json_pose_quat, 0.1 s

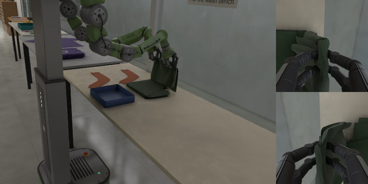R 712 -154 1004, 52 0 -86, -86 0 -52, 2, tips 19 -10 144, 18 8 143, -18 9 143, -18 -11 145. L 711 29 1003, 51 0 -86, 86 0 51, 1, tips 18 10 144, 18 -7 143, -18 -8 143, -18 9 144. Base. Camera -434 -1394 1459, 53 76 -38, 83 -55 6
{"right": {"position": [0.712, -0.154, 1.004], "rotation": [0.190, -0.682, 0.680, -0.189], "gripper": 0.002, "thumb": [0.019, -0.010, 0.144], "index": [0.018, 0.008, 0.143], "middle": [-0.018, 0.009, 0.143], "ring": [-0.018, -0.011, 0.145]}, "left": {"position": [0.711, 0.029, 1.003], "rotation": [0.189, 0.680, 0.682, 0.189], "gripper": 0.001, "thumb": [0.018, 0.010, 0.144], "index": [0.018, -0.007, 0.143], "middle": [-0.018, -0.008, 0.143], "ring": [-0.018, 0.009, 0.144]}, "base": [0.000, 0.000, 0.000]}

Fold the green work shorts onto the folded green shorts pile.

{"right": {"position": [0.705, -0.153, 0.998], "rotation": [0.191, -0.682, 0.680, -0.190], "gripper": 0.000, "thumb": [0.019, 0.017, 0.127], "index": [0.018, -0.029, 0.116], "middle": [-0.018, -0.029, 0.116], "ring": [-0.018, 0.029, 0.115]}, "left": {"position": [0.704, 0.029, 0.997], "rotation": [0.190, 0.680, 0.682, 0.191], "gripper": 0.000, "thumb": [0.018, -0.017, 0.126], "index": [0.018, 0.029, 0.116], "middle": [-0.018, 0.030, 0.115], "ring": [-0.018, -0.031, 0.115]}}
